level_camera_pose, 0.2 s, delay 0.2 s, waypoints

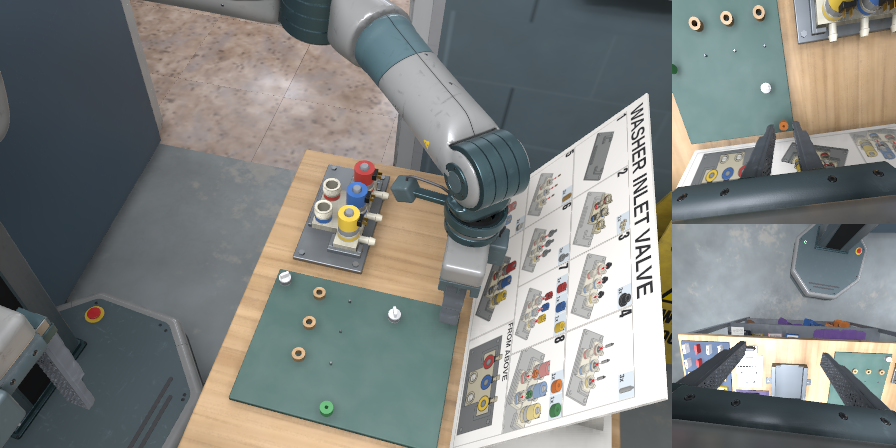R -257 538 172, 0 100 0, 36 0 93, 128. L 158 730 454, 1 100 0, 26 0 96, 30. Camera 776, 0 78 63, 100 0 0
R436635293500600500536500593128 L540682363501600500526500596030

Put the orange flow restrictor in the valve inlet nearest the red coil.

L540687363499600500526500597030
